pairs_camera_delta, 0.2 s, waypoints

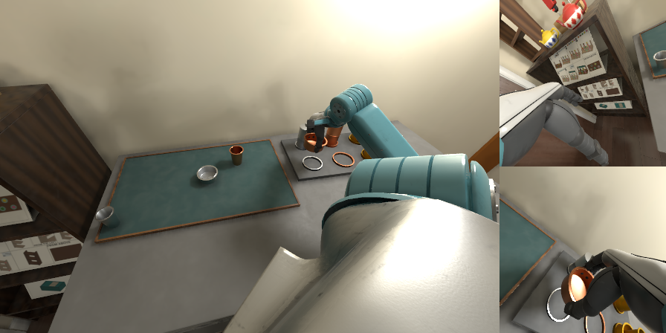R 218 -85 667, 2 70 72, -5 -72 70, 63, tips 15 8 124, 21 86 126, 4 86 125. L -502 230 213, 0 71 71, 79 44 -44, 96, tips 15 12 123, 21 -106 124, 4 -106 125. Base. Head -52 45. Camera 1335, 0 -71 -71

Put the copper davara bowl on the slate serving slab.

R: position x=+57 y=-3 z=+4 rotation rx=+0.2 ry=+3.3 rz=+2.6 grip=-15 thumb thumb_x=+1 thumb_y=+15 thumb_z=-1 index index_x=-1 index_y=-9 index_z=+0 middle middle_x=+0 middle_y=-7 middle_z=-1 | L: position x=+0 y=+0 z=+0 | head pan=+0.1 tilt=+0.0
